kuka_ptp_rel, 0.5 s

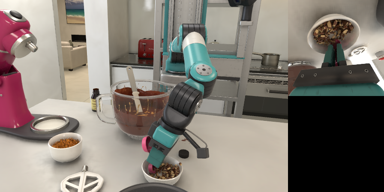R joints -10 69 53 36 51 82, 854 -100 57, 9 -36 -93, 97 -17 15, 9. Torso joints 775. Camera 1377 -13 418, -92 -22 -32, -23 97 1

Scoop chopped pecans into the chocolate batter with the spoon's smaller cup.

PTP_REL {A1 -0.90, A2 0.30, A3 -0.92, A4 -6.53, A5 1.62, A6 6.48}
GRIP(0.0)
